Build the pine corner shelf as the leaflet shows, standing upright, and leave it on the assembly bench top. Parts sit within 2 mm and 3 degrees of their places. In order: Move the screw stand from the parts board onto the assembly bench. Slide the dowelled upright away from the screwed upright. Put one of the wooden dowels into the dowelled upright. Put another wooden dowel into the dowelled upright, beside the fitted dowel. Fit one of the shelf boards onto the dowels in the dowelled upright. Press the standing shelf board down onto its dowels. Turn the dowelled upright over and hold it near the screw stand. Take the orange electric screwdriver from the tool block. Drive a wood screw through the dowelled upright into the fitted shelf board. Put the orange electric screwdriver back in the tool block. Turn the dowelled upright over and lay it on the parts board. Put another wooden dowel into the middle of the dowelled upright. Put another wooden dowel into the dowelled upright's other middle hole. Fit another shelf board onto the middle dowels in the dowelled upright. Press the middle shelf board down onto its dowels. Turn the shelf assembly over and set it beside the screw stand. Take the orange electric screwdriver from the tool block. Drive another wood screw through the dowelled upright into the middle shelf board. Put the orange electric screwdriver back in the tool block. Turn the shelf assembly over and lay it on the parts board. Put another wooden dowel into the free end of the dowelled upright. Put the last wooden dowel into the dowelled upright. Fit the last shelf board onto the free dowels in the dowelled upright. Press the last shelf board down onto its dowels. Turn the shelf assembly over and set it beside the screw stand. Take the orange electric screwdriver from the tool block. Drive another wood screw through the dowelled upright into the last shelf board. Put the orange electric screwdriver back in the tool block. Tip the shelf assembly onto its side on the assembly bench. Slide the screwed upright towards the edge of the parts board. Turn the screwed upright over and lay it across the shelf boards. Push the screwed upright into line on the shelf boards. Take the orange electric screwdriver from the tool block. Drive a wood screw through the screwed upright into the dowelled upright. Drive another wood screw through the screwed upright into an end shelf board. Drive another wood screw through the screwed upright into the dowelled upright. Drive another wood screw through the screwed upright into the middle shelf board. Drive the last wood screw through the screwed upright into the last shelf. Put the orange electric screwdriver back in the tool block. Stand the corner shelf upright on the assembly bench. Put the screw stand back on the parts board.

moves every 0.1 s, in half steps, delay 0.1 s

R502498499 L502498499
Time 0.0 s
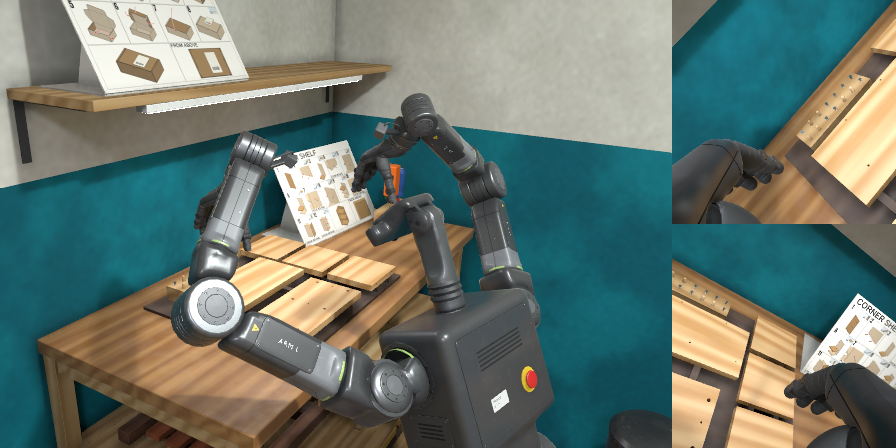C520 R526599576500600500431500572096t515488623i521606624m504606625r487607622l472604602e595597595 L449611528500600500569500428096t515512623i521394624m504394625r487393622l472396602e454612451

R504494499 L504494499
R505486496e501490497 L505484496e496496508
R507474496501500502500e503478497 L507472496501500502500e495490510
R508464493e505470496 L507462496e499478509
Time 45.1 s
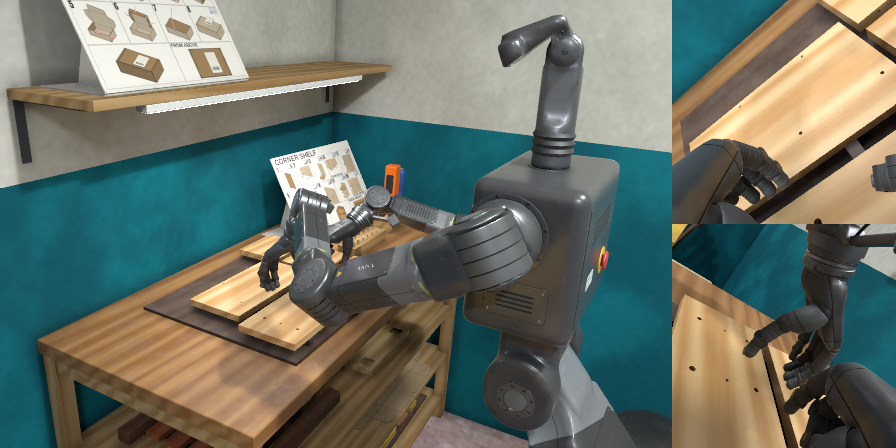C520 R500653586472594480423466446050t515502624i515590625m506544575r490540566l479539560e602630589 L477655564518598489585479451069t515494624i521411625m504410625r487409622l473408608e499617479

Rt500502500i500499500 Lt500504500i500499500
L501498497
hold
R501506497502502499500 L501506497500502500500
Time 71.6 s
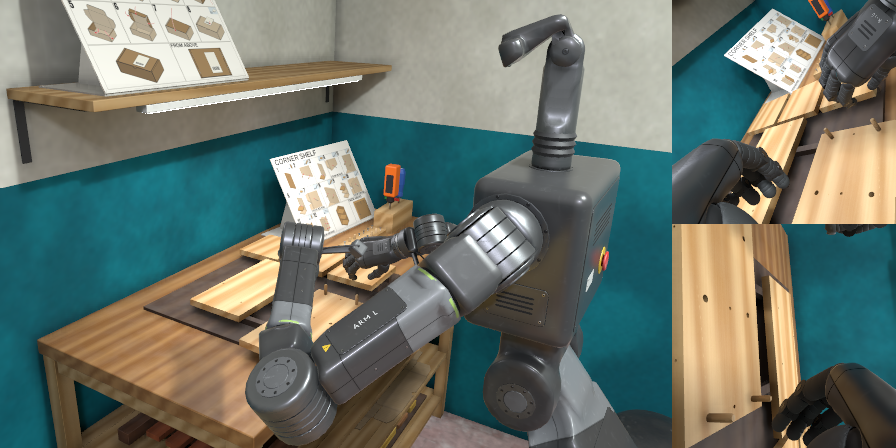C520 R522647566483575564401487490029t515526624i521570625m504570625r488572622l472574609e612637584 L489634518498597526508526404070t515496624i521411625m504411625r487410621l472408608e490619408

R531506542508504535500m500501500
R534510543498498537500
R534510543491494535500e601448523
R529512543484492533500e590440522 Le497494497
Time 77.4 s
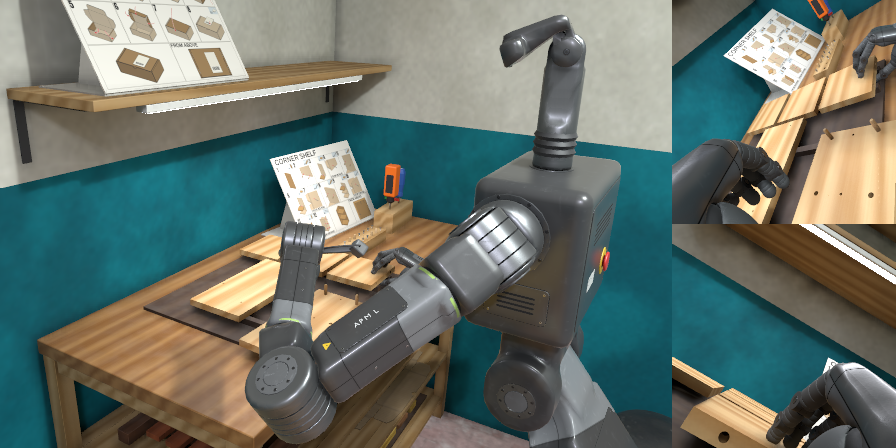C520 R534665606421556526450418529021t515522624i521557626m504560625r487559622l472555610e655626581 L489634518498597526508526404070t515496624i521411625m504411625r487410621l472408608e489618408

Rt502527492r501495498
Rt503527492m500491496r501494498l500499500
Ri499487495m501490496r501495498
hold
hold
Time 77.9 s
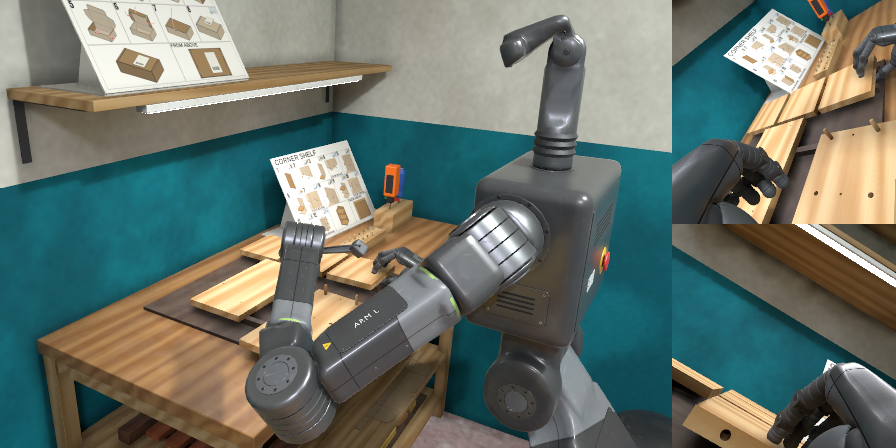C520 R534664606421556526451417528019t515524624i520556625m504561626r488559622l472555610e655626581 L489634518498597526508526404070t515496624i521411625m504411625r487410621l472408608e489618408

R498482501 L490494508506500492500t500494500i500506500m500506500r500506500l500509501
R498458501 L482486515509498484500t500488500i500511500m500511500r500512500l500514501
R498436501 L475480519513498476500t500488500i500512500m500512500r500512500l500514501
R498426501497500499500t502522493i500485494 L470476523516498471500t500489500i500512500m500512500r500512500l500505500
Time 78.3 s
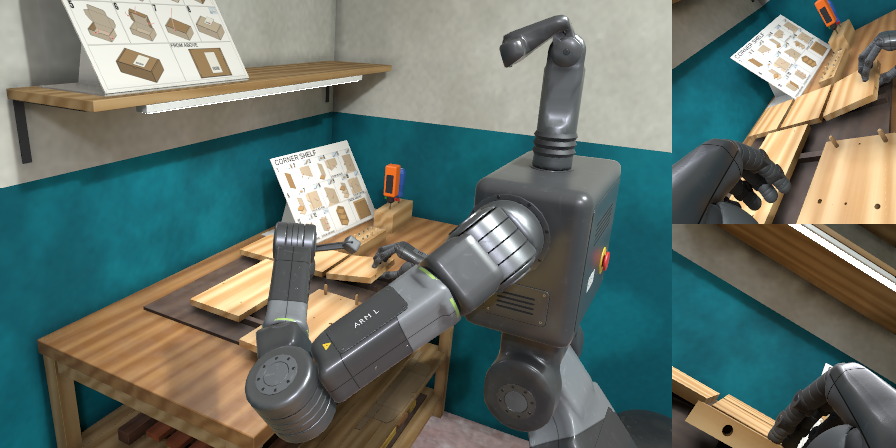C520 R534659606421556526451418528014t515528624i520556625m505558625r488558621l472555610e656625581 L487632520505595530511530405055t515488624i521419625m504419625r487418621l473419609e489618408

R498416501494500500500 L469474526517496469500t500492500i500505500m500505500r500505500l500504500
R494410500490498501500 L467472528517496469500t500498500i500505500m500505500r500505500l500503500
R484412495484494501500l501498499 L467472526517496469500t500497500
R471416489475490502500e486440547 L465470527519496468500t500497500i500503500
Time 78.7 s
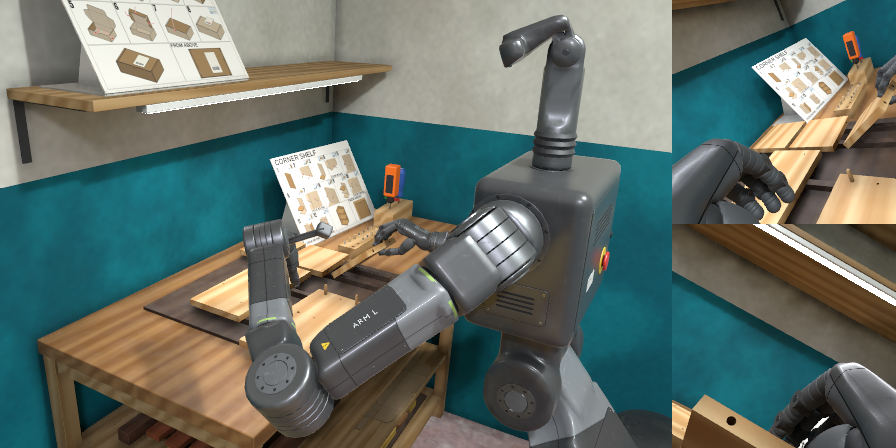C520 R534642606421557522450420532010t516530623i521556625m505556624r488556620l472555610e659617585 L481627526524588541521537409038t515480624i521427625m504427625r487427621l473425609e489619411

R463424483471490502500 L467474526519496468500t501484497i500509498m500505499
R455428480471490502500 L467474528519496468500t500497500i500502500m500501500
R452434476471490502500 L467476526519496468500t500502500i500498500m500499500
R447436474471490502500t500519494i499485493 L469476526519496468500
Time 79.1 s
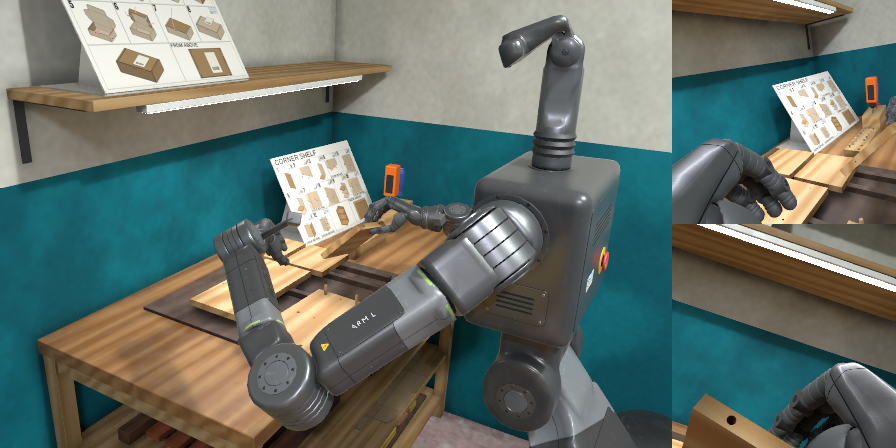C520 R525627602420560504448427544010t517530623i521556625m505555624r488555620l473554609e655606594 L475621532542574553532542415025t515472623i521433625m504431625r487428621l473426609e489622418

R446440472471490502500 L470476525517496469500
R443440471470488504500 L469474527517496469500
R444442473470490504500 L469474527517496469500
R442442471471490502500 L471476527519496468500
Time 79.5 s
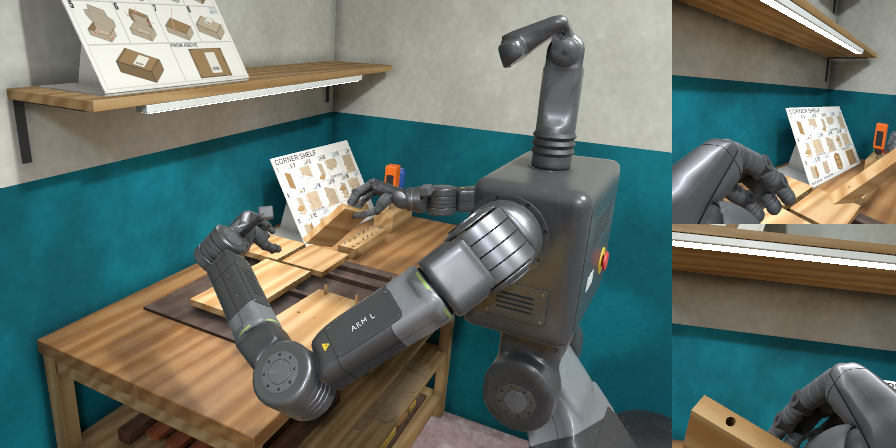C520 R514615596419557485445437554010t516530623i522555625m505555624r488555620l473554609e645603600 L469615539556555562544544422034t515477624i521429625m504429625r487428621l473426609e490626426

R441444470471490502500 L471476527519496468500
R443444471471490502500 L471476527517496469500
R443446471472490503500t499520494m499497499r500500501e438482517 L471474527517496469500
R445446470473490503500e437484513 L473474526519496468500
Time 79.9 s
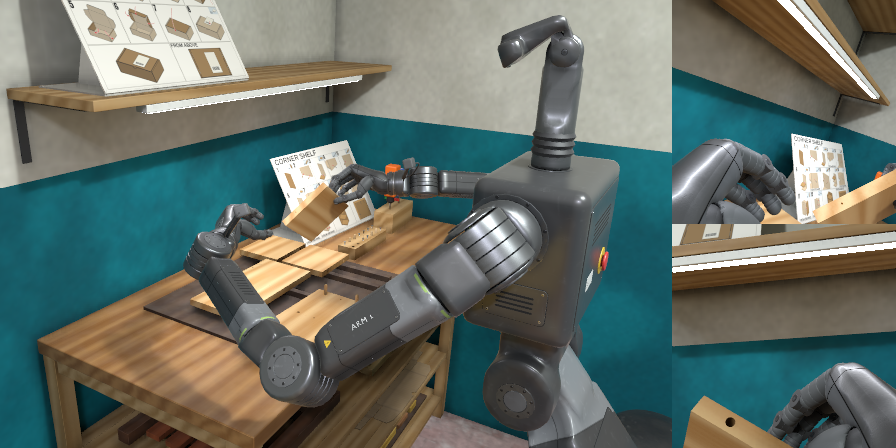C520 R501604590421552467441449563010t516529623i522555625m505555624r488555620l473554609e632601605 L463609545564532569556541428034t515477624i521429625m504428625r487428621l473426609e491628436

R450450473473490503500e442486509 L477476525517496471500
R458456476477492501500t500520493r500498499 L478480522514498474500
R466462480482494502500 L483480518511498477500
R476472485485496501500 L487486513509498484500
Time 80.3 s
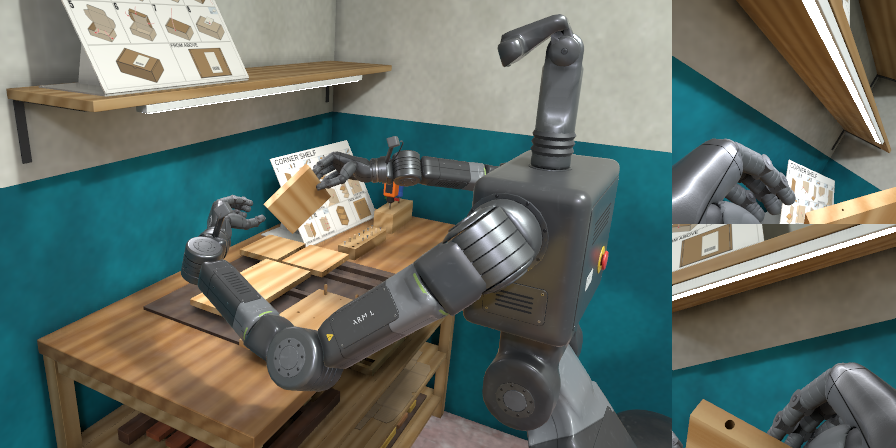C520 R491594584423544454437460567011t515529624i522555625m504555624r488555621l473554609e619598607 L458604551568510573566536434034t515477624i521429625m504428625r487428621l473426609e493629445

R489482491 L493490504506498492500
R498490494
hold
R501496497
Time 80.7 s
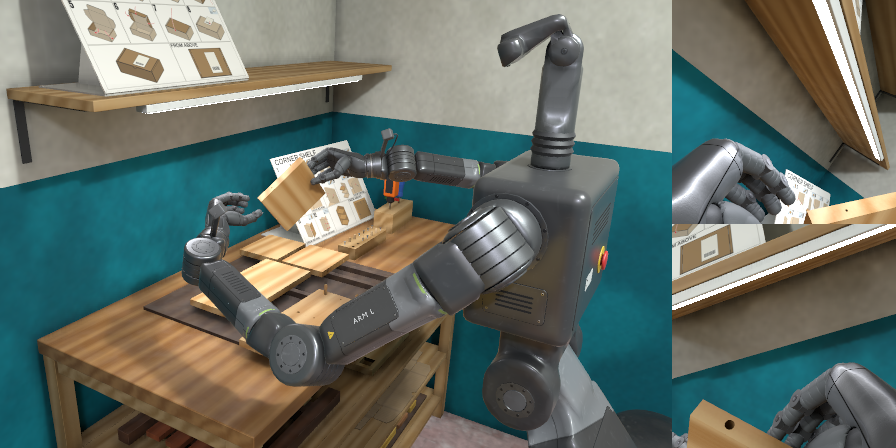C520 R488592583424541451436463568011t515529624i522555625m504555624r488555621l473554609e615597607 L456602552567504574568535436034t515477624i521429625m504428625r487428621l473426609e493629448

hold
hold
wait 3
L509508520504506492500
L517518543506512487500
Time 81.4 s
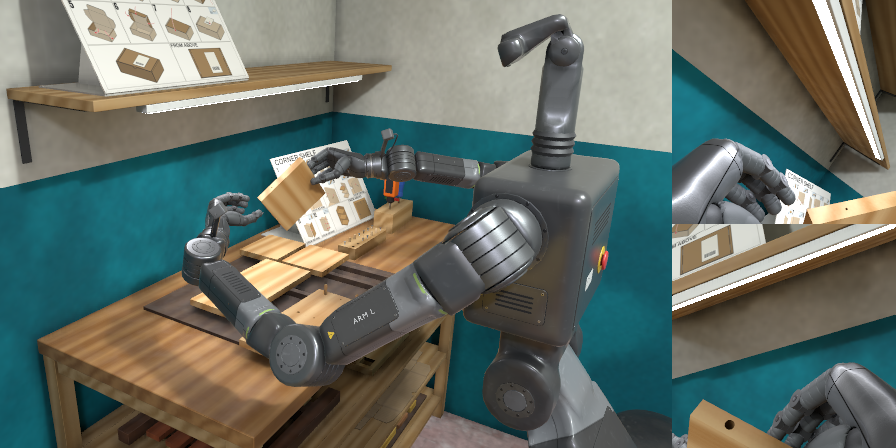C520 R488592583423541451436463568011t515529624i522555625m504555624r488555621l473554609e615597607 L456603552567504574568535436034t515477624i521429625m504428625r487428621l473426609e493629448

R501496497 L530520555506514487500
L538514555506510492500
L544504548
L548496543e513506521
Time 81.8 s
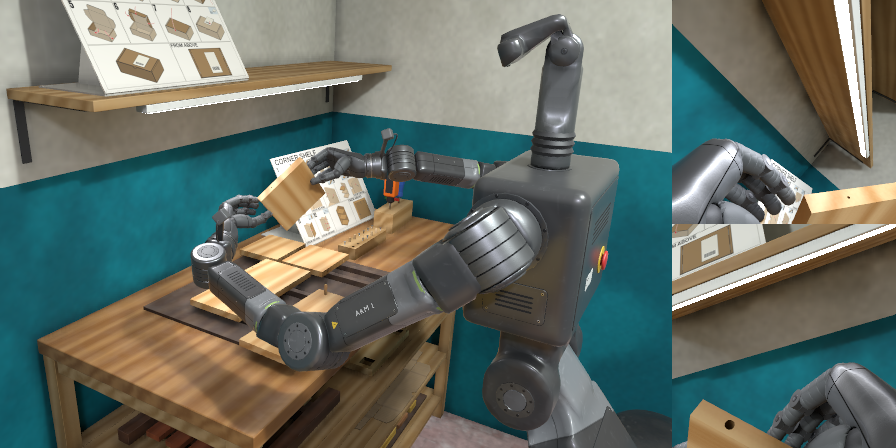C520 R488592583423541451436463568011t515529624i522555625m504555624r488555621l473554609e615597607 L462606563573495568565532432034t515477624i521429625m504428625r487428621l473426609e496629459

L546494535500500500500
L537494528
Rt501520493l499499500 L520496516
hold
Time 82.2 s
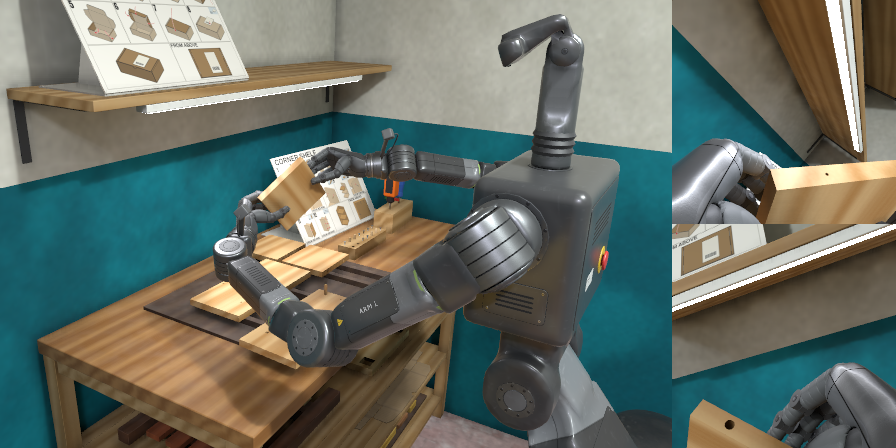C520 R488591582423541451436463568011t515529624i522555625m504555624r488555621l473554609e615597607 L471606571574495567565532431034t515477624i521429625m504428625r487428621l473426609e500630463

hold
L501498496
Lt500498500i500502500m500503500r500502500l500502500
Lt500496500i500504500m500505500r500505500l500504500
Ll500504500
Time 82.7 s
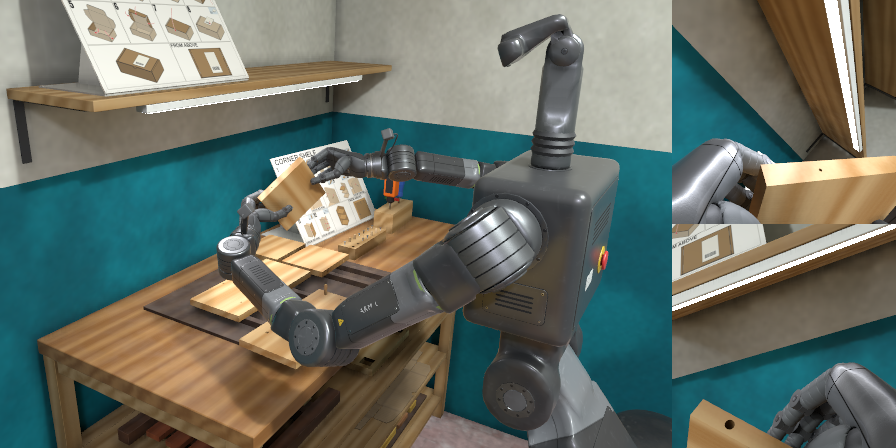C520 R488592582423541451436463568011t515529623i522555625m504555624r488555621l472554609e615597607 L471606572573495568565532431033t515477624i521429625m504429625r487428621l473426609e500630464

Lt500496500i500504500m500505500r500505500l500504500
Lt500497500i500504500m500505500r500505500l500505500
Lt500497500i500504500m500505500r500505500l500505500
Lt500497500i500504500m500505500r500505500l500505500
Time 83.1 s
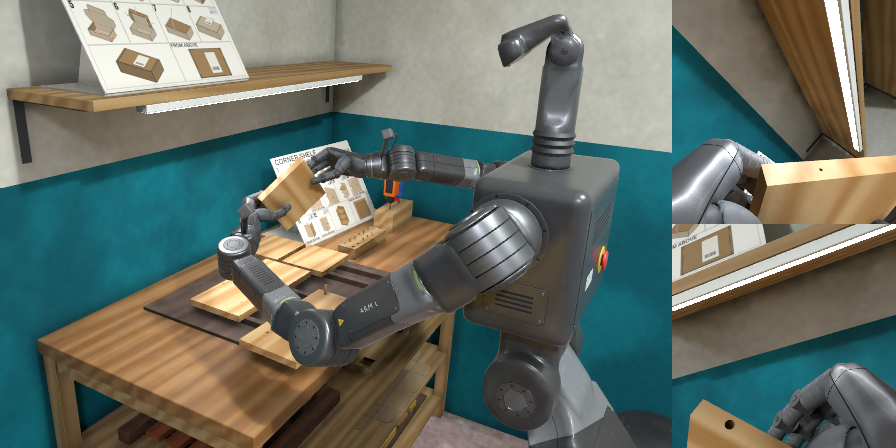C520 R488592582423541451436463568011t515529623i522555625m504555624r488555621l472554609e615597607 L471606572573495568565532431023t515472624i521434625m504435625r487435621l473431609e500630464

Lt500497500i500504500m500505500r500505500l500506500
Lt500497500i500504500m500505500r500505500l500506500
Lt500496500i500504500m500505500r500505500l500506500
Lt500501500i500504500m499500500r500505500l500506500
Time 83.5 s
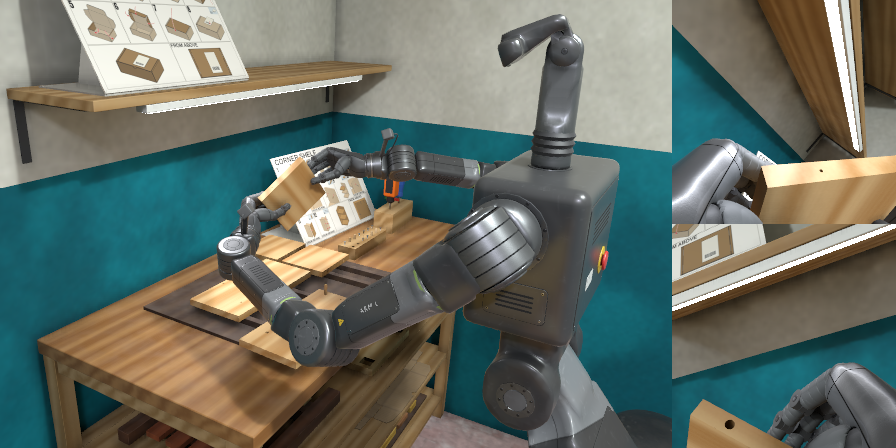C520 R488592582423541451436463568011t515529623i522555625m504555624r488555621l472554609e615597607 L471606572573495568565532431015t515470624i521439625m504441626r487441622l473438610e500630463

Li500505500r501500500l500506500
Li500505500r500499500l500505500
Rl501499500 Lt500493499i500501499m500503499r500501499l500502500
Lt501485497i500504498m501505499
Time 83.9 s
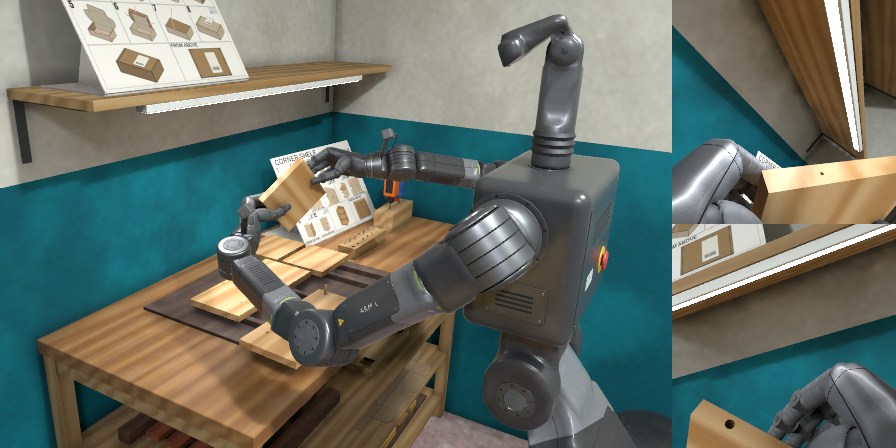C520 R488592582423541451436463568011t515529623i522555625m504555624r488555621l472554609e615597607 L471606572573495568565532431015t515472625i521443626m504441626r488443622l473445610e500630463

Lt502478493i499507496m501506497r500503499
Lt502478492i499510496m501506497l500501499
Lt502479493i499511496m500507497r501503499l501503499
hold
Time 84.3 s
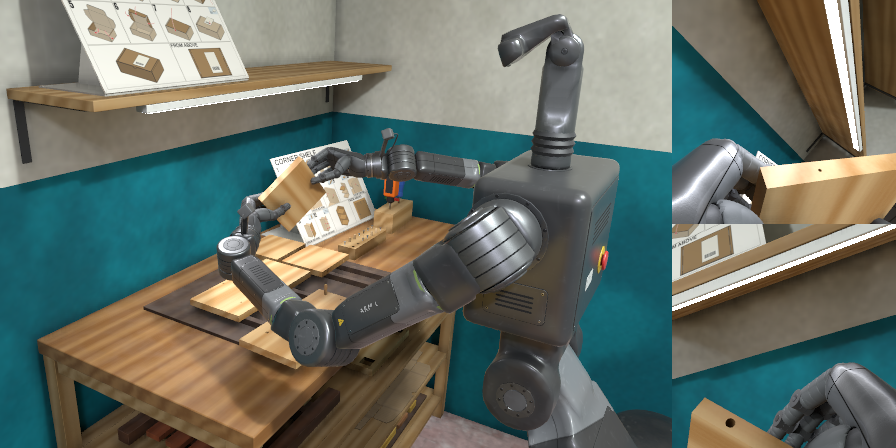C520 R488591583423541451436463568011t516530623i522555625m504555624r488555621l472553609e615597607 L472606572574495568565532431011t516468624i521442625m504443625r487443621l472445610e500630464

Ll501502499
Lt501479493
Rt500515496i498488495m501498499
R501498497t500505499i499496499m500499500
Rt500499500i500501500m500501500r500501500l500501500
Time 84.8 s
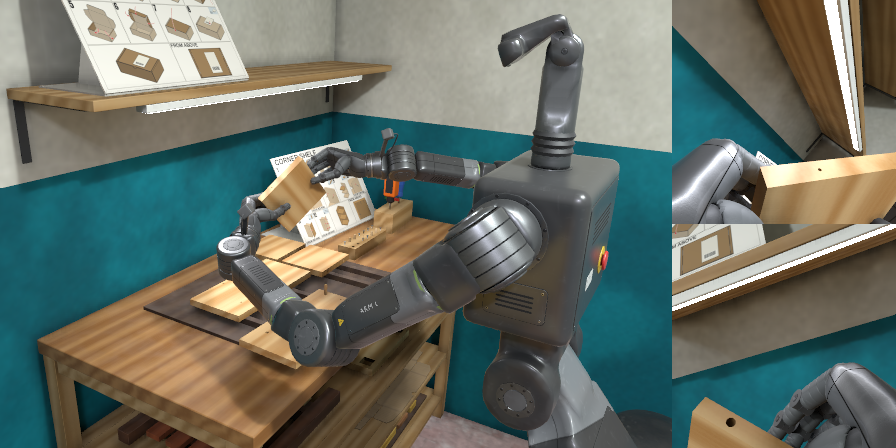C520 R488591582423541451436463568011t516529623i521556625m504555624r488554621l472553609e615597607 L471606572574495568565532431011t516469624i521443625m504443625r488444621l472447609e500630464

Rt500499500i501501500r500502500l500502500 L499498496
Rt500498500i501502500m500502500r500503500l500503500
R503496497t500498500i501502500m500503500r500503500l500503500
Rt500495500i500507500m500508500r500508500l500507500 L501496496
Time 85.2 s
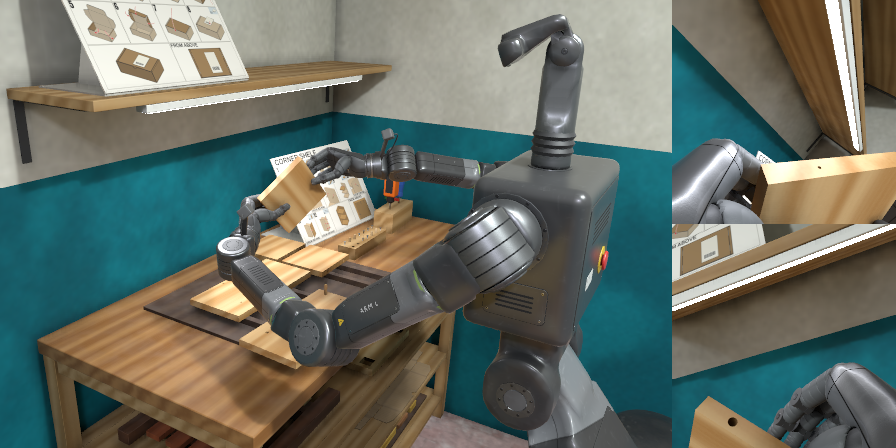C520 R488592583423541451437463568015t516527624i522558625m504557624r488557620l473555609e615597607 L471606572574495568565532431011t516469624i521443625m504443625r488444621l472447609e500630464

Rt500492500i500513499m500513500r500512501l499514500
R504496501t500494501i499511500m500512501r500513501l500513500 L498496494
R520486510t500498501l500510500 L488496485499502504500l501499500
R536478519502498499500l501507500 L479496476499502509500
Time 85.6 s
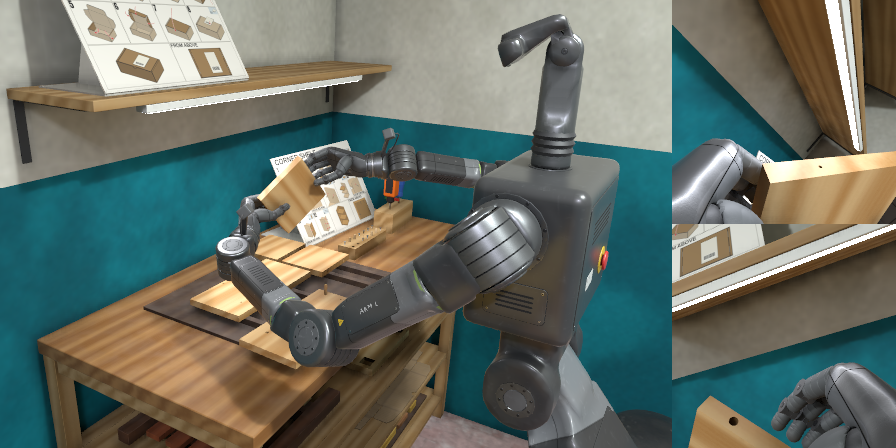C520 R489591583423541451436463568035t515520624i521570625m504570625r488569621l472569609e616596608 L471606571574495567565532431011t516469624i521442625m504443625r488444621l472447609e500630463

R536478517513494494500i500501500l500505500 L481496470498504520500
R523484511523492486500 L491496474495504529500
R515486507528490484500 L505496477495506534500
R516490505530486483500 L517498482495506535500
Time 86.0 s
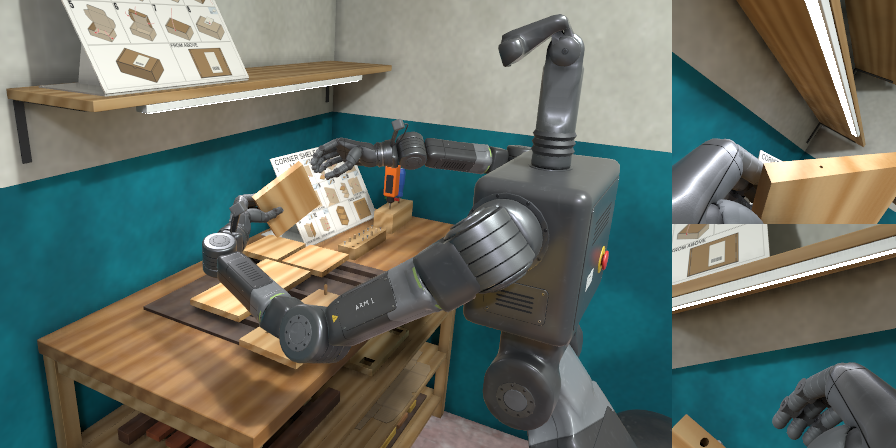C520 R495588587428551452431460561035t516521625i521572625m504571625r488572621l472574609e623587609 L468606566575509565557540429011t516469624i521442625m504443625r488444621l473446609e496627461

R522492507532484483500 L528498488496506537500
R523496507530482481500 L531498492496506537500
R526500508528478482500 L532498493495506535500
R529504505528476484500 L530498496493506536500
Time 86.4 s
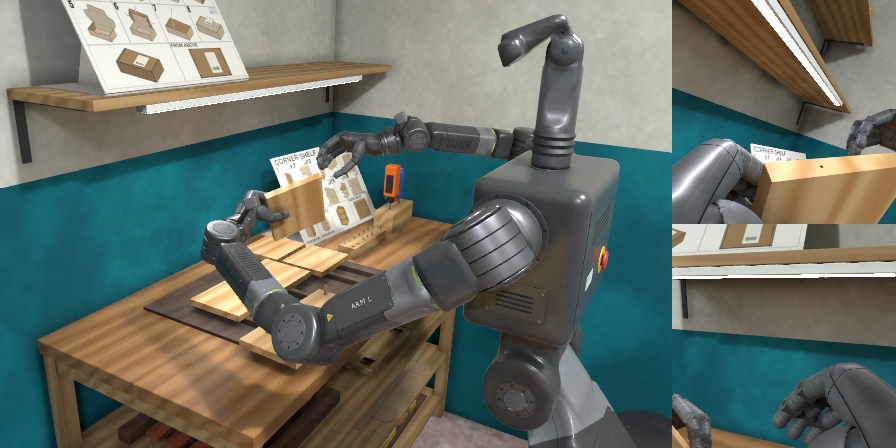C520 R500588590441569457420459543035t516521625i521572625m504571625r488572621l472575609e625576609 L473608564572532561542551425011t516469624i521442625m504443625r488444621l473446609e493626458

R531510504527474486500 L530498496495506535500
R530514502525470487500 L533496497496506537500
R530518502521470488500 L533498497495506535500e483484489
R532522502521468488500 L533498497495506535500
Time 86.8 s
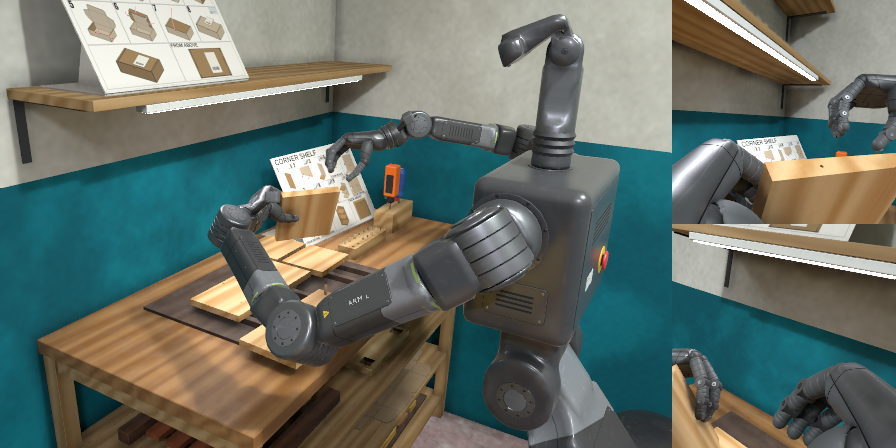C520 R507591591457581461410461519035t516521625i521572625m504571625r488572621l472575609e627574609 L479609564563552557524557421011t516469624i521442625m504443625r488444621l473446609e491624455

R532526502522468490500 L531500498495506535500
R532526502520468491500 L531498498496506537500
R532528500519468494500 L534500499493506536500
R532530500519466494500 L534500499493506536500
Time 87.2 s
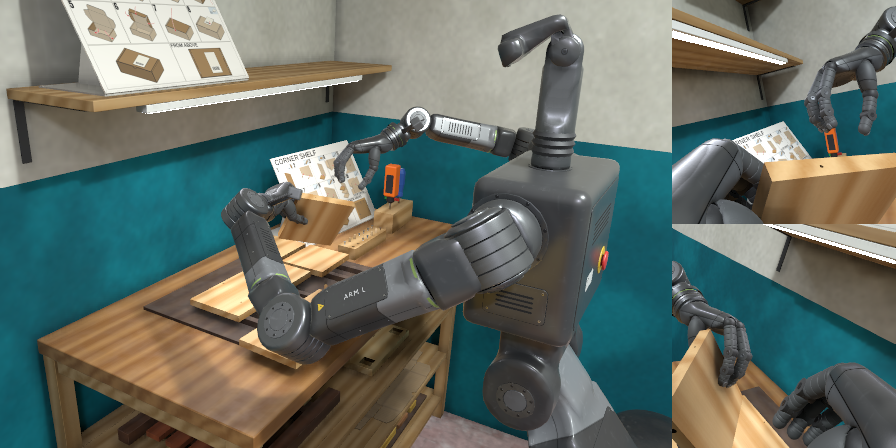C520 R514597592471589465406467493035t516521625i521572625m504571625r488572621l472575609e627576609 L485610564549570552505557418011t516469624i521442625m504443625r488444621l473446609e488620453

R534534499519466494500 L534500499495506535500
R531532498520466495500 L534502499495506535500
R531534498520466497500e500502500 L534502499496508537500
R533534497518466498500 L534502499496508537500
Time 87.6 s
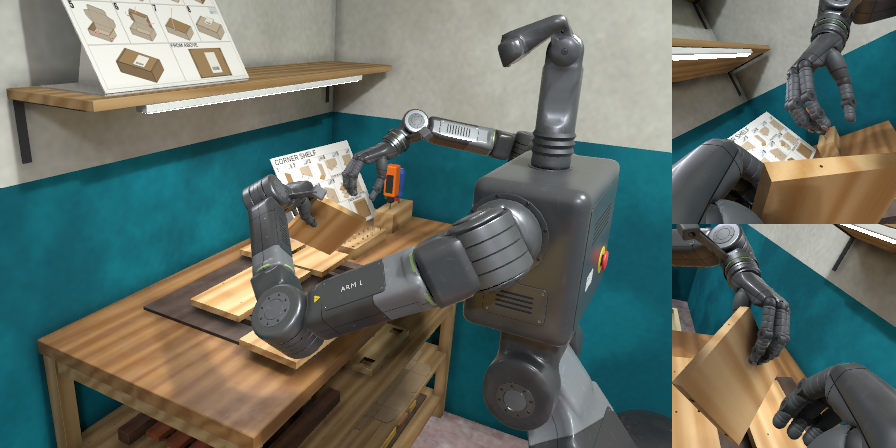C520 R521605593482594472410473465035t516521625i521572625m504571625r488572621l472575609e626578609 L492611564531583547487552416011t516469624i521442625m504443625r488444621l473446609e486617453

R533534497518466498500 L534504499495506535500
R533534497519468500500 L534504501495506535500t500479493r500501500l499499500
R531532498521470499500 L532506502493506536500
R527526497520474497500 L532506500495506535500
